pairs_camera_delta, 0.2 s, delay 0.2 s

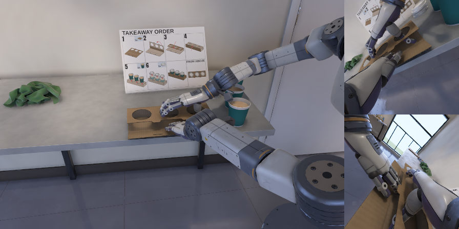R 39 25 908, -31 84 44, -94 -18 -30, 96, tips 15 -37 105, 21 130 107, 4 130 108, -13 131 104, -31 125 83. L 53 114 848, -5 78 63, 31 61 -73, 29, tips 56 -104 75, 27 -142 98, 4 -153 103, -18 -144 97, -40 -123 85. Base. Camera 1279, 0 -85 -52

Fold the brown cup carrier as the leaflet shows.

R: position x=+1 y=+6 z=+5 rotation rx=+0.4 ry=+0.3 rz=+0.5 thumb thumb_x=+2 thumb_y=+0 thumb_z=+0 index index_x=+1 index_y=+0 index_z=+0 middle middle_x=+0 middle_y=+0 middle_z=+1 little little_x=+0 little_y=+0 little_z=+1 | L: position x=+13 y=+1 z=-41 rotation rx=-3.2 ry=+0.2 rz=-1.2 grip=-8 thumb thumb_x=-1 thumb_y=+0 thumb_z=+0 index index_x=+0 index_y=-1 index_z=-1 middle middle_x=+0 middle_y=+16 middle_z=+14 ring ring_x=+0 ring_y=+0 ring_z=+1 little little_x=+0 little_y=+0 little_z=+0 | base forward=+0 left=+0 turn_left=+0.0
